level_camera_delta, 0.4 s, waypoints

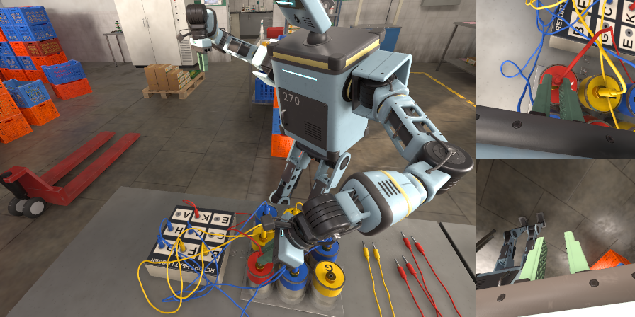R -168 272 1102, 0 100 -1, -57 1 82, 26. L 40 536 329, -55 83 12, 20 -1 98, 12. Base. Camera 710, -3 58 81, 100 4 0

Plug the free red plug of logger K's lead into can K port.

R500500500500500500500 L500510500499500499488 B500500500
